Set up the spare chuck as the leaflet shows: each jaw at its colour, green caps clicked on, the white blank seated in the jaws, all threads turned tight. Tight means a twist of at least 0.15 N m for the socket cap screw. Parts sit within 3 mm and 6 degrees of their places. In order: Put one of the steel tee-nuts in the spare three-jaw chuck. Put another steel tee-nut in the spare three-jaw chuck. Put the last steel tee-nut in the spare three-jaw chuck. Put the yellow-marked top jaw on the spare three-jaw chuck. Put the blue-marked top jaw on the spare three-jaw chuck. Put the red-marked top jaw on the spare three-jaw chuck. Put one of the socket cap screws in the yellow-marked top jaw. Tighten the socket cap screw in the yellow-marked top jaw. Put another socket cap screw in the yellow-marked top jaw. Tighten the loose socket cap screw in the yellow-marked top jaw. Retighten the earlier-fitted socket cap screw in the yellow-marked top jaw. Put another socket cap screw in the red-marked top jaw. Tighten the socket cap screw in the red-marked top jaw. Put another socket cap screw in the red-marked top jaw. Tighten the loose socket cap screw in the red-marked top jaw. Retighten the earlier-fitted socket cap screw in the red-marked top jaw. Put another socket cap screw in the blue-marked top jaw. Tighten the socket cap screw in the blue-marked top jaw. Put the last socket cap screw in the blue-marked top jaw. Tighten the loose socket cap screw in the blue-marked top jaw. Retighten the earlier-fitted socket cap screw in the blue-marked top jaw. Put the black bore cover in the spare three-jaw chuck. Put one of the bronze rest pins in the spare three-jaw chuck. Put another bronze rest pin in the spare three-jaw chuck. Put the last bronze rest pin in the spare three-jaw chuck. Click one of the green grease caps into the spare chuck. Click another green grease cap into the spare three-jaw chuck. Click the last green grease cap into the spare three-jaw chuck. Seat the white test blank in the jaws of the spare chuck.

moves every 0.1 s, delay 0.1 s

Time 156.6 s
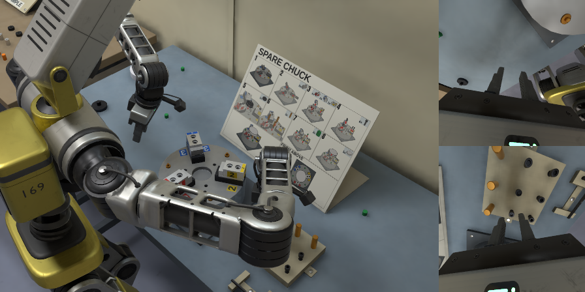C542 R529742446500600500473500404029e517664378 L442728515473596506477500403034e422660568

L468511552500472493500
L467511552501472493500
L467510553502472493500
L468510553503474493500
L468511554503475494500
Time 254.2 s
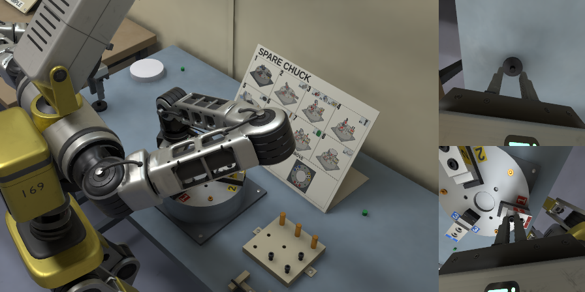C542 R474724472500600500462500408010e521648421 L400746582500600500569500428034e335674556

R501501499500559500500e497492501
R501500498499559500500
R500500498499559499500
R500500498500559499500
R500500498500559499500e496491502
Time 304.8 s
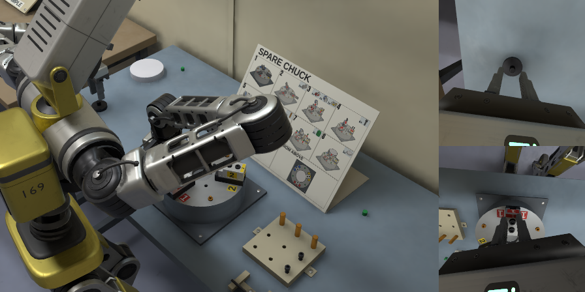C542 R469724467500600500407500538019e519642421 L400746582500600500569500428034e335675556

R503500500500450500481
R501500500500490500500
R498500500500534500500
R496500500500554500500e496492505
R496500501500558500500e495490506
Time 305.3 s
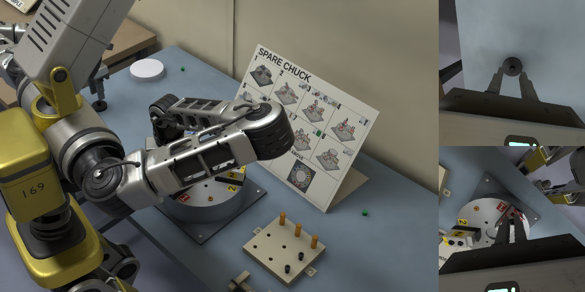C542 R470724466500600500400500500010e519643420 L401745582499600500569500428034e335675556

R497500502500559500500e496491505
R497500502500559501500
R498500503500558501500
R499500503500558500500e495491505
R499500503500559500500
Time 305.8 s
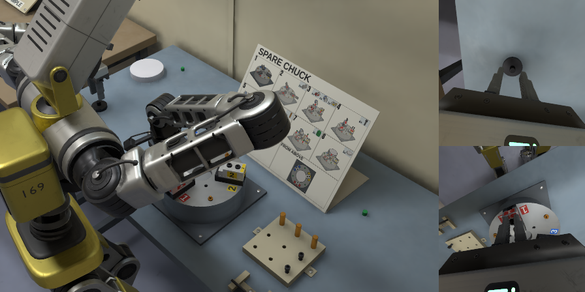C542 R469724467500600500454499589010e517639423 L400746582499600500569500428034e335675556

R500500503500555500500
R500500501500534500500
R500500500500512500500
hold
hold
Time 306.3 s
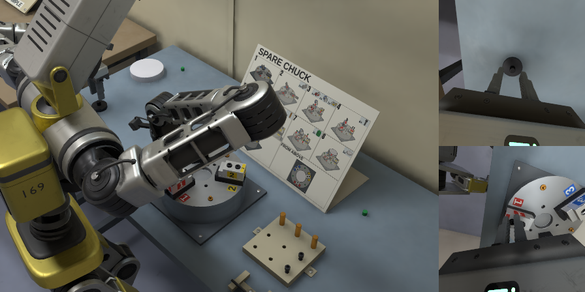C542 R469725469500600501527499596010e515636425 L401746582499600500569500428034e335675556

R500500498500477500510e501500498
R500500497500453500509
R500500497500445500500
R501500497500445500500
R502500497500444500500e504506494
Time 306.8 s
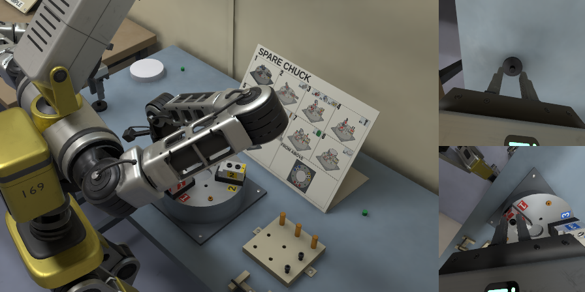C542 R469725468500600500473499596019e517638424 L401745582500600500569500428034e335674556

R502500498500444500500
R502499498500445499500
R503500499501445500500
R503500499500444500500e503506496
R503500500500448500481
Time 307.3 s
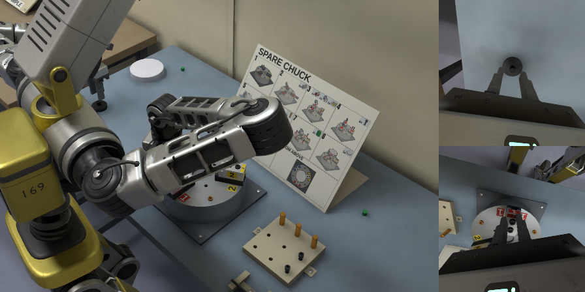C542 R470725466499600500401499515019e519643420 L400746582499600500569500428034e335675556

R502500501500467500500
hold
hold
hold
hold
R498500500500524500500
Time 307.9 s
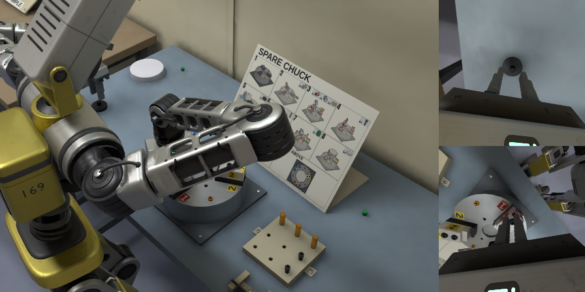C542 R471724466500600500403500475010e520644420 L401745582499600500569500428034e335674556

R497500500500544500500e497492503
R498500500500533500500
R499500500500512500500
hold
hold
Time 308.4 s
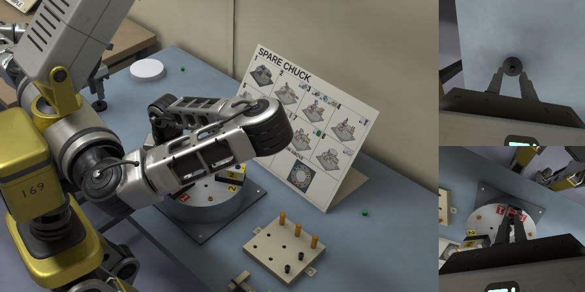C542 R470724466500600500402500519010e519642421 L400746582499600500569500428034e335674556

R498500501500524500500
R497500501500544500500
R498500501500533500500
hold
hold
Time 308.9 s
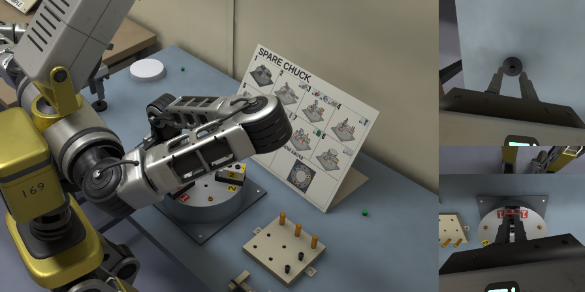C542 R469724467500600500418500557010e518641422 L401746582499600500569500428034e335674556

hold
R499500501500524500500e497494502
R498500502500545500500
R499500501500534500500
hold
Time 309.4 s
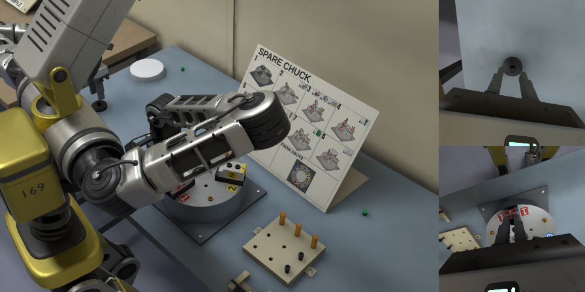C542 R469724467500600500442500581010e517640423 L400746582499600500569500428034e335675556

R500500500
hold
R500500500500505500500
R500500501500525500500
R500500502500543501500e496493502
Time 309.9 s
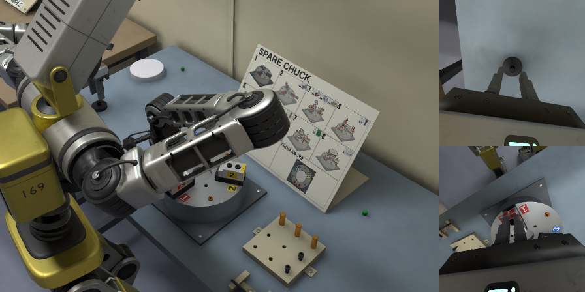C542 R469724467500600500452500588010e517639423 L400745582500600500569500428034e335675556

R501500502500533500500
R502500501
R503500500500503499500
hold
hold
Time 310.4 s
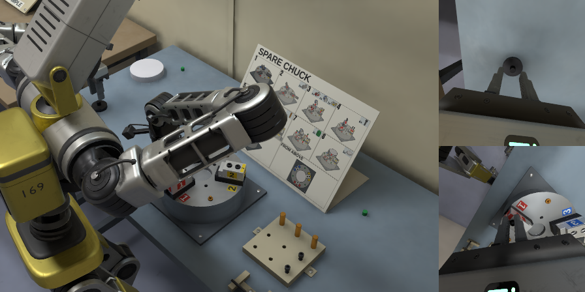C542 R468724468499600500492500600011e516637424 L400746582500600500569500428034e335675556

R500500500500500500500
hold
hold
hold
hold
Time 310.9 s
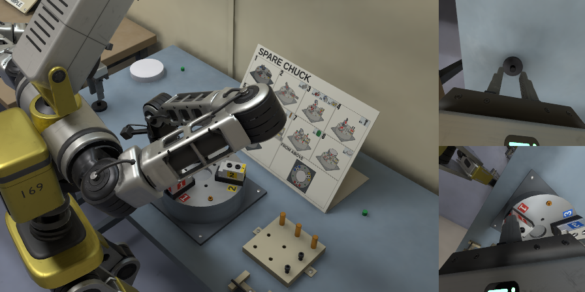C542 R466724467498600500492500600000e516638424 L400745582500600500569500428034e335675556

R506500502500500498519
hold
hold
hold
hold
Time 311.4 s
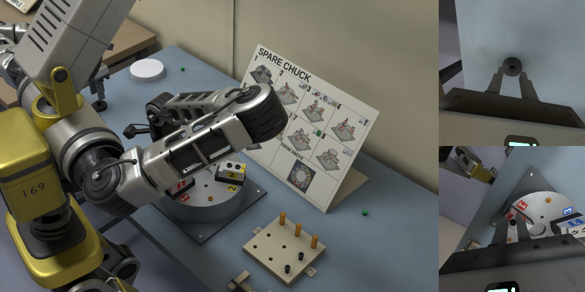C542 R468725468499600500492500600019e516637424 L401746582499600500569500428034e336675556

R501497500
R502492500
R504491502501485500500
R506495505501461500500
R508499507500445500500
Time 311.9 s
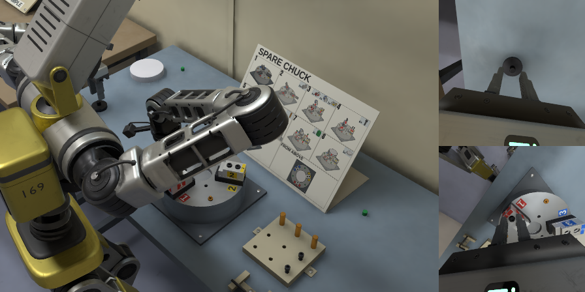C542 R469722468499600501475499597019e516637422 L400745582500600500569500428034e335675556

R510501508500441499500e505510499
R510501509500441499500e504509500
R508500508500441500500e504510500
R506502505500455500500e504508499
R503506502501479500500
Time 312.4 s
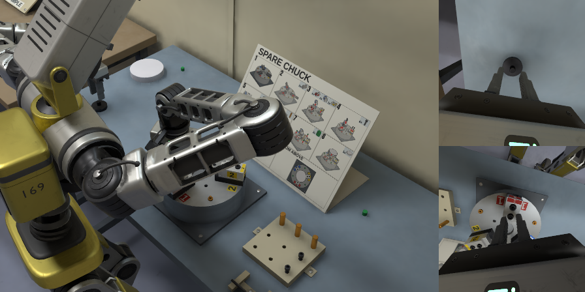C542 R474722473499600500403499524019e519643422 L400745582500600500569500428034e335675556

R501507500
R499506500
hold
R500501500500500500481
hold
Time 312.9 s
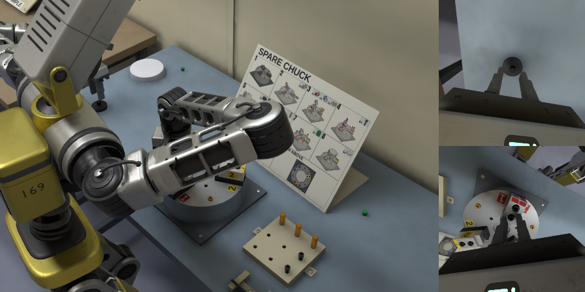C542 R474724473499600501401499515019e520645422 L400746582499600500569500428034e335675556

hold
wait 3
R500500499500525500500
R501500499500545500500
R501500500500534500500
R501500500500513500500
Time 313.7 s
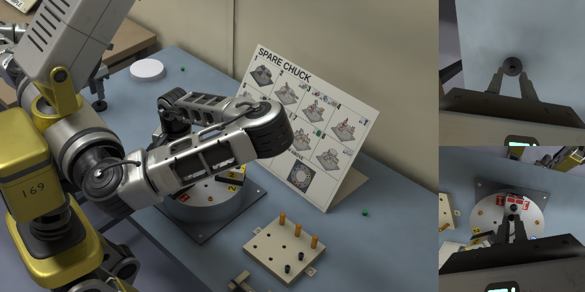C542 R475724473500600501411500545012e520644422 L401745582499600500569500428034e335675556

hold
R500500500
R500500500500500500510
R500500500500500500508
hold
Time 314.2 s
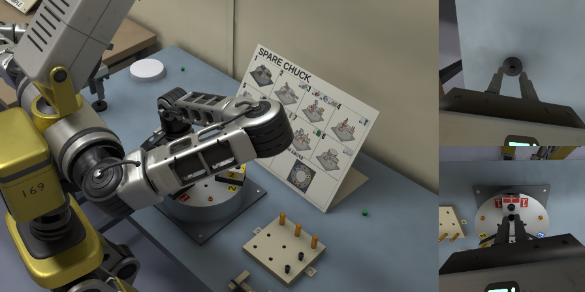C542 R475724473500600501416500555022e519644422 L401745582499600500569500428034e335675556

hold
R500499500
R500496500
R501491499
R507487496
R515487491500501500500e500494476
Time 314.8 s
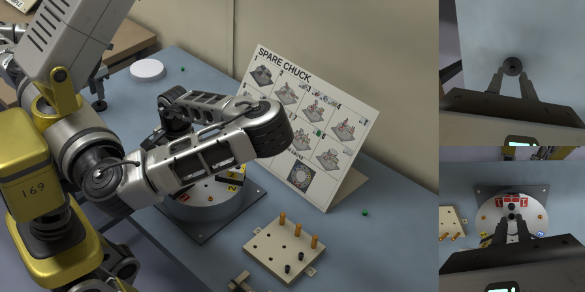C542 R475723473500600501416500555020e519643421 L400746582499600500569500428034e335675556

R530496481499502501500e502502460
R543506472499503500508
R549513469500504500500
R549516468500504500500
R549516469500505500500
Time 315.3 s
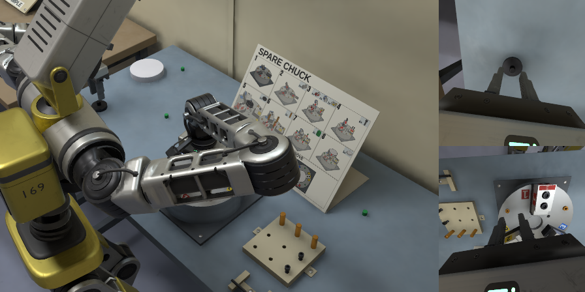C542 R493722462499600501419499559028e520647398 L401745582500600500569500428034e335675556

R549516469500505499500e489518457
R550517468499505499500e488516464
R550517469499505499500
R549517469500506499500e489521475
R549516469500505499500
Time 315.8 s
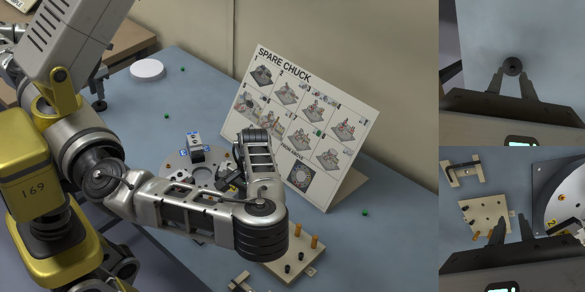C542 R519731445499600501425499566028e515658375 L400746582500600500569500428034e335675556

R549516468500504500500
R547517471499503499500
R535517478499502499500
R522515487500502499500
R511509494
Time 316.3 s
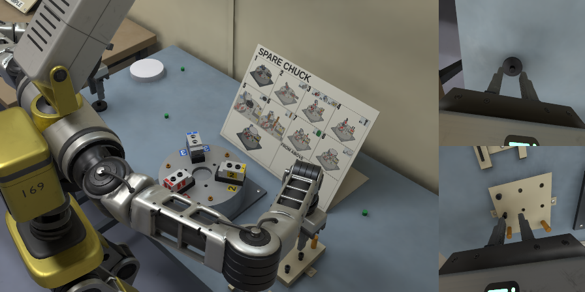C542 R544740429499600500430499571028e511665368 L401745582499600500569500428034e336674556

hold
hold
hold
hold
R501505500
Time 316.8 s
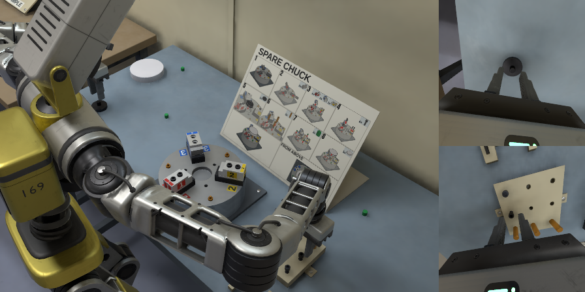C542 R546743428500600500431500572028e512665368 L400746582499600500569500428034e336674556

R501510500499499500500
R501513500
R500511500
R500506499
R500502500
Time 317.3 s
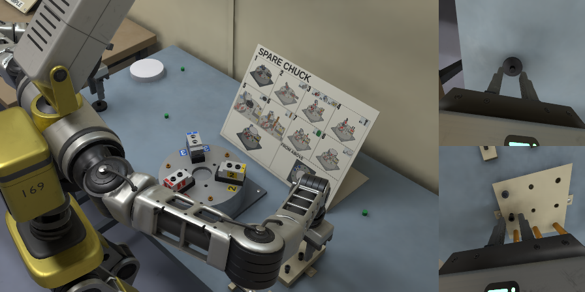C542 R547747428500600499430500571028e513666370 L401746582499600500569500428034e336674556

hold
R500500500500500500472
hold
hold
hold
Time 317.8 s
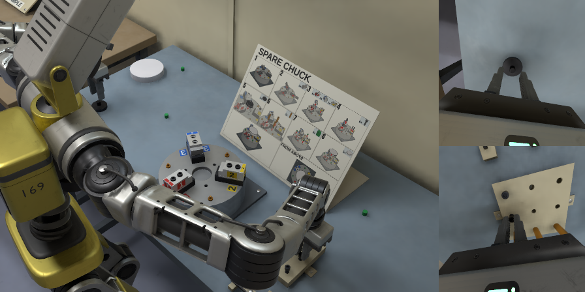C542 R547748428500600500430500571010e513666370 L400746582499600500569500428034e336674556

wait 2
R500486501
R497472504500497500500
R485467517500483500500
R474470531500468500500
R471474535500459500500
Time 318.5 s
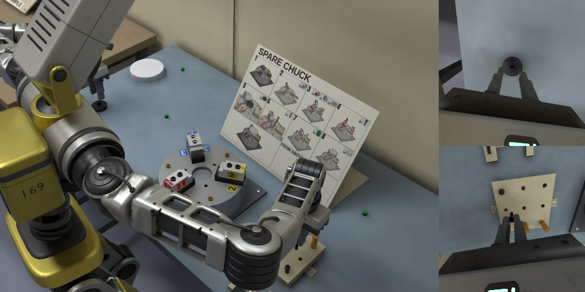C542 R542737433500600500419500558010e512664369 L400745582499600500569500428034e336674556

R473479532500455501500
R476482529500454501500e509488519
R478484527500455501500e508487519
R479484525500455501500e507489518
R480485523500455500500e507492519
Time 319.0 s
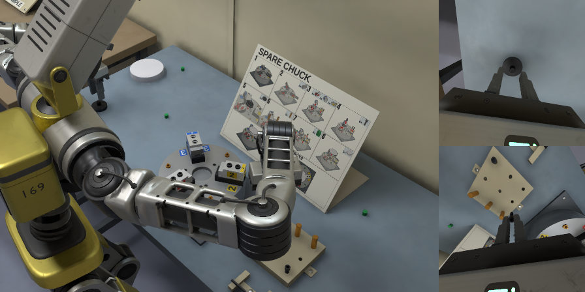C542 R529726449500600499403500477010e517659378 L400746582499600500569500428034e335675556

R481486522500455500500e506491517
R482487522500455501500e506492519
R482487522500454501500e506494519
R482487521500454501500e505493520
R482487521500455500500e504492521
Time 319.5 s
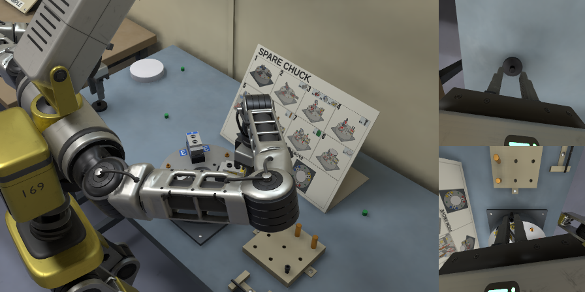C542 R518718461500600499454499411010e520654389 L401745582499600500569500428034e335674556

R482487521500455500500e503492522
R482488522500454500500e503493523
R482489522500454501500e503495524
R481491523500455501500e503497525
R480494524501455501500e502499527
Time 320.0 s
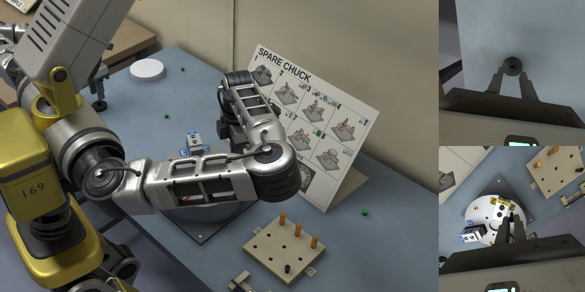C542 R508711473500600499538499407010e522650401 L401745582500600500569500428034e335675556

R478497526501455500500e501499530
R477499527500455500500e500500533
R476500529500454500500e498501536
R474502531500454500500e496503539
R470504535500455500500e493504544
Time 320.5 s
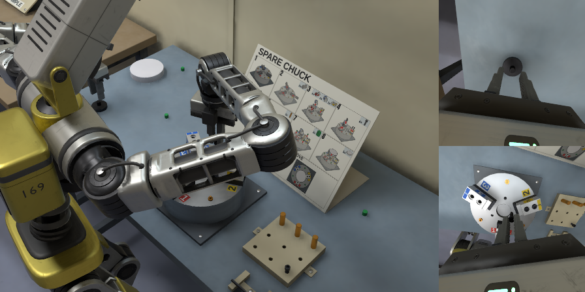C542 R496710488500600499595500468010e522650419 L400746582499600500569501428034e335675556

R468505538501458501500e490506546
R474510530501470501500
R484514519501483500500
R493511509501492500500
hold
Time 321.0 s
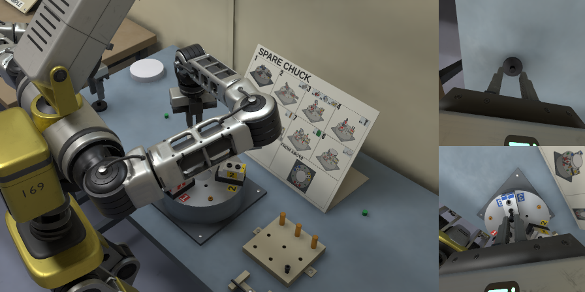C542 R482715503500600500597500524010e517654439 L400746582499600500569500428034e335674556

R500500500500500500500
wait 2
R501501499
R501502499
R501504499
R501505499
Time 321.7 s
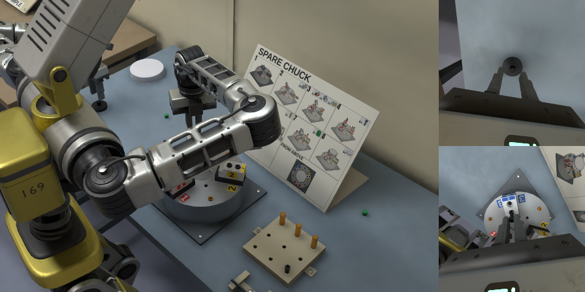C542 R483716503500600500597500525010e517654440 L400745582499600500569500428034e335674556

R500505499
R500505500
R500506500
R500506500
R500506500
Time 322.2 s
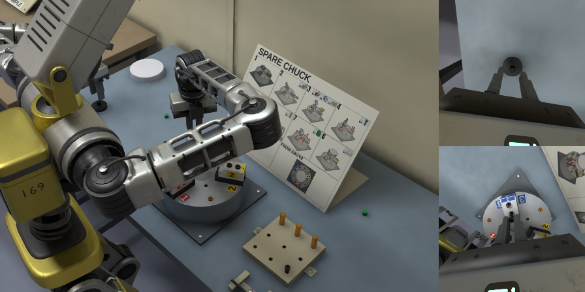C542 R483719502500600500597500525010e518656440 L400746582499600500569500428034e335674556

R500505500
R500505500
R500506500
R500506500
R500505500
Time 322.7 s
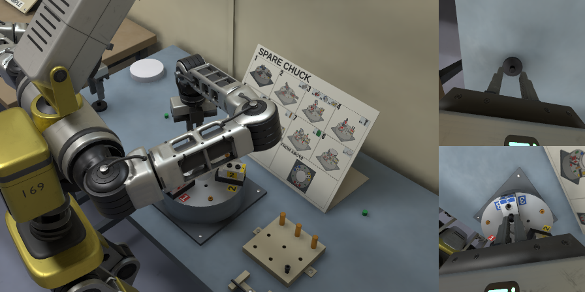C542 R483722502500600500597500525010e518658440 L400745582499600500569500428034e335674556

R500504500
hold
hold
R500501500500524500500
R500500500500549500500e498493501
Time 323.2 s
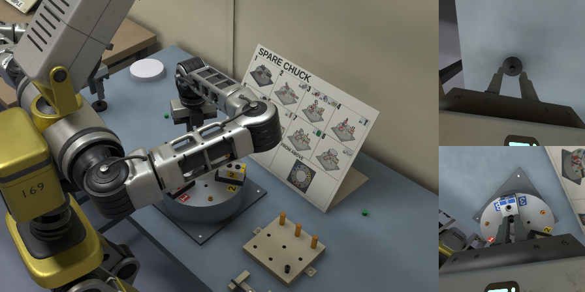C542 R483724502500600500597500525010e518658440 L400745582500600500569500428034e335674556

R500500500500559500500
R500500501500559500500
R500500501500559500500
R500500500500559500500e498492501
R500500500500559500500
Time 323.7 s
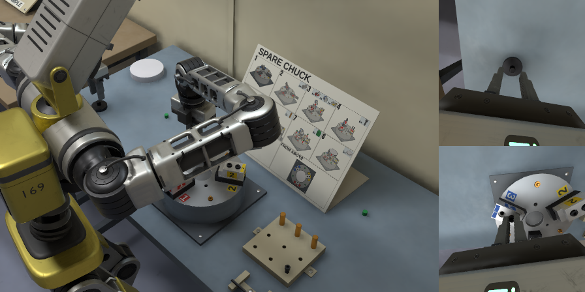C542 R483724503500600500572500430010e517655441 L400745582499600500569500428034e335675556

R500500500501559500500
R500500500501559500500
R500500500500558500500e497490500
R500500500500558500500
R500500500500559499500
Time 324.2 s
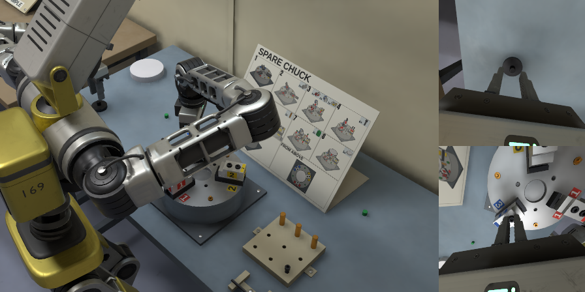C542 R483724503500600500470500405010e516651441 L401746582499600500569501428034e335674556

R500500500500559500500
R501500500500559500500e496489501
R501500500500559500500
R500500500500559499500
R500500500500559499500
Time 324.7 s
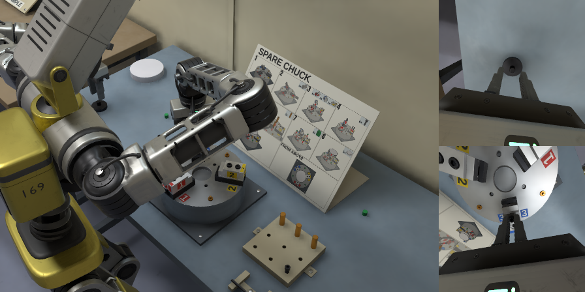C542 R483724503500600500401500485010e514646442 L400745582500600500569500428034e335674556

R500500499500559500500
R500500499500559500500e492486502
R500500500500559500500
R500500500499559499500
R500500500499559500500
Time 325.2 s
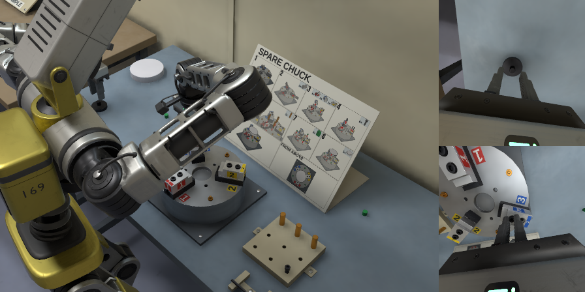C542 R483724503500600500442500582010e510640443 L400746582499600500569500428034e335675556

R500500500500559500500
R500500500500554499500
R500500500500534499500
R500500500500512500500
hold
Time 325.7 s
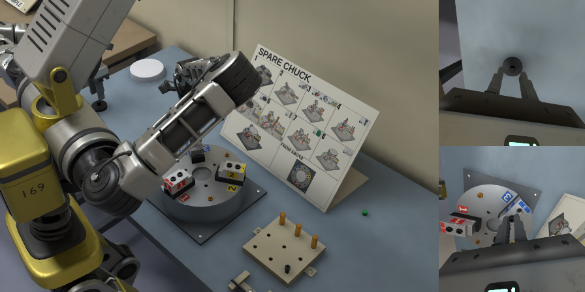C542 R483724503501600500534500594010e506634445 L400745582500600500569500428034e335675556

R500500500500500500500
hold
R500500500500496500512
R500500500500476500500
R500500500500453500500e508509497
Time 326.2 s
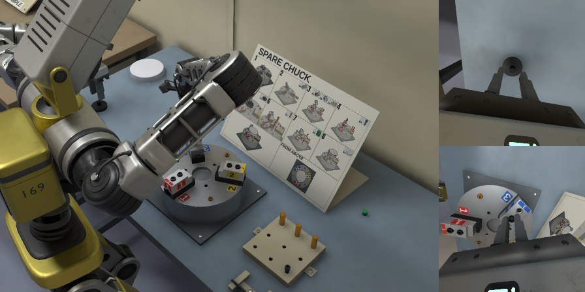C542 R483724503501600500529500596023e506634444 L400745582500600500569500428034e335675556

R500500499500443501500
R500500500499441500500
R500500500500441500500
R500500500500441500500
R500500500500441500500
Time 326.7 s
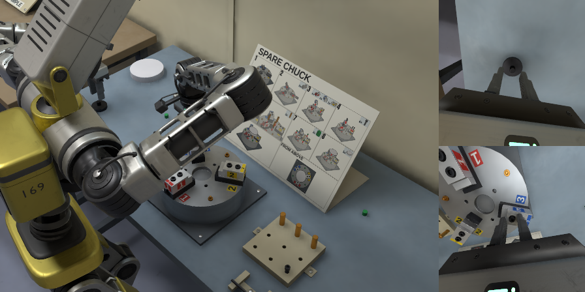C542 R483724503500600500430500571022e511640443 L400746582500600500569500428034e335675556

R500500500500441500500e505510499
R500500500500441500500
R500501500500441500500
R500501500500441500500
R500500500499441500500
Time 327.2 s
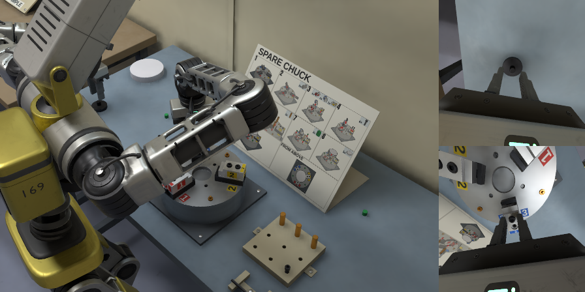C542 R483724503500600500405500468022e514647442 L400746582500600500569500428034e335674556

R500500500499441500500e502507500
R500500500500441500500
R500500500500441500500
R500500500500441500500
R500500500500441500500e502506499
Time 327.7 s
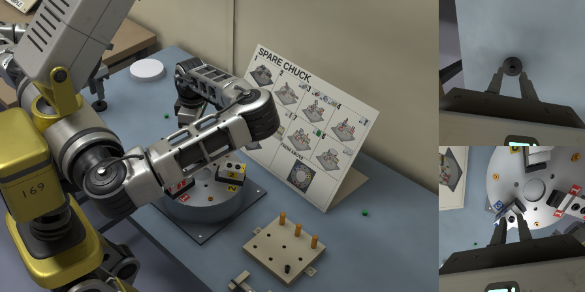C542 R483724503501600500486500401022e516652441 L400745582499600500569500428034e335675556

R500500500499441500500
R500500500499441500500
R500500500500441500500
R500500500500441500500
R500500500499441500500e501504500
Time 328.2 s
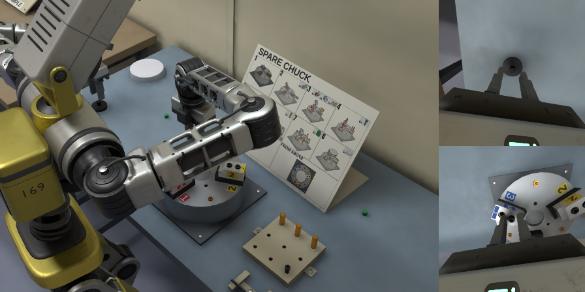C542 R483724503500600500583500444022e517656441 L401745582499600500569500428034e335675556

R500500501499441500500
R499500500500449500478
R500500500500490500500
R500500500500535500500e499495500
R500500500500555500500
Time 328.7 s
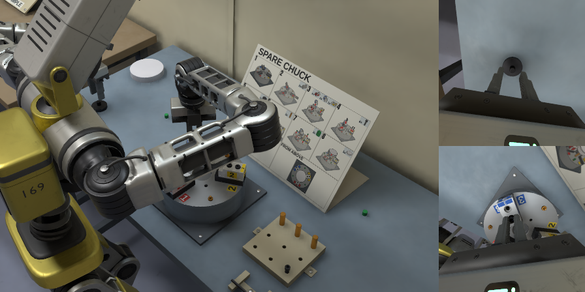C542 R483724503500600500600500501010e518658441 L400745582499600500569500428034e335675556

R500500500500559500500
R500500500500559500500e498492501
R500500500500559500500
R500500500500559500500
R500500500500559500500
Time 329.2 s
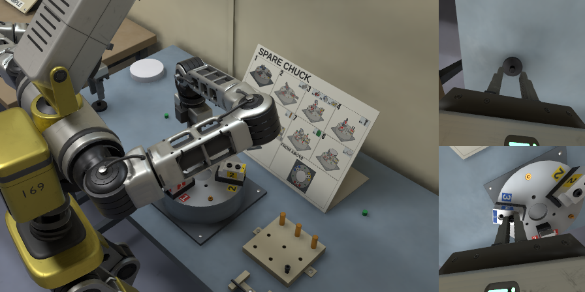C542 R483724503500600500546500411010e517654441 L400745582500600500569500428034e335675556

R500500500500559500500e497491501
R500500500500560500500
R500500500500559500500
R500500500500559500500
R500500500500559499500
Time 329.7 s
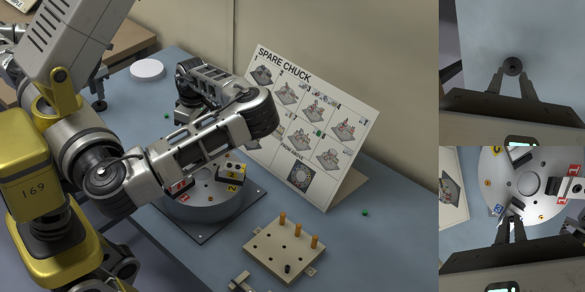C542 R483724503500600500441500419010e516651441 L400746582499600500569500428034e335675556

R500500500500559499500e495488502
R500500500500559500500
R500500500500559500500
R500500500500559500500
R500500500500559500500e494487502
